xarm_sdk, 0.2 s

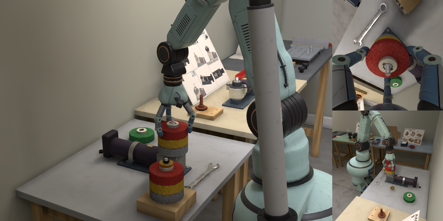R 334 -98 167, 1 0 -100, 98 21 1, 93, tips 0 -54 147, 48 27 147, -48 27 147. Base. Camera -313 1078 747, 46 -81 -36, -87 -49 -2
arm.set_servo_cartesian([333.6, -98.2, 167.5, 179.6, 0.1, 102.3])
arm.set_gripper_position(558)
arm.move_thumb(0.0, -53.6, 146.5)
arm.move_index(48.0, 26.6, 146.7)
arm.move_middle(-48.5, 27.0, 146.5)
base.move(0.0, 0.0, 0.0)

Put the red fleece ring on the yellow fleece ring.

arm.set_servo_cartesian([332.9, -98.9, 165.5, 179.5, 0.0, 102.3])
arm.set_gripper_position(588)
arm.move_thumb(0.0, -56.6, 146.5)
arm.move_index(50.9, 28.6, 146.7)
arm.move_middle(-51.5, 29.0, 146.5)
base.move(-0.2, 0.2, 0.0)
